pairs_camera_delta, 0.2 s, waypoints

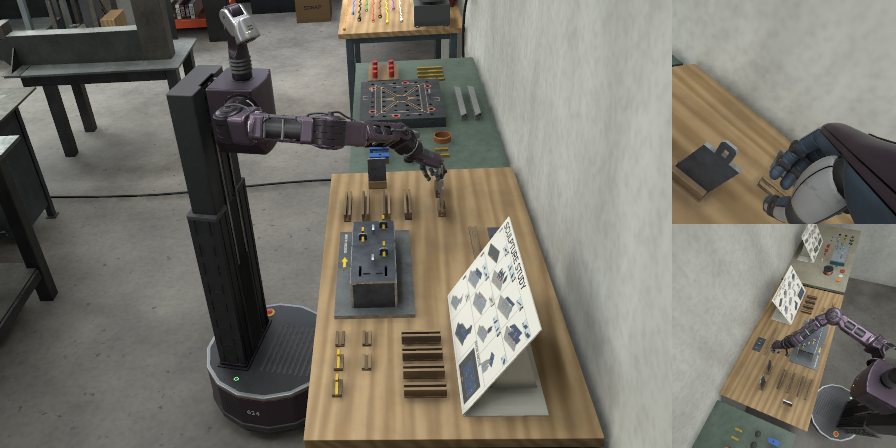R 298 -144 2081, 15 75 64, 99 -12 -9, 13, tips 12 26 104, 20 52 105, 5 52 105, -8 34 55, -18 32 50. Base. Camera 1246, -7 -83 -56

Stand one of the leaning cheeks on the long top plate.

position x=+0 y=-1 z=+2 rotation rx=+0.1 ry=+0.0 rz=-0.1 grip=-1 thumb thumb_x=+0 thumb_y=+0 thumb_z=+0 index index_x=+0 index_y=+1 index_z=+0 middle middle_x=+0 middle_y=+0 middle_z=+0 ring ring_x=+0 ring_y=+0 ring_z=+0 little little_x=+1 little_y=+0 little_z=-1 | base forward=+17 left=+73 turn_left=-0.1
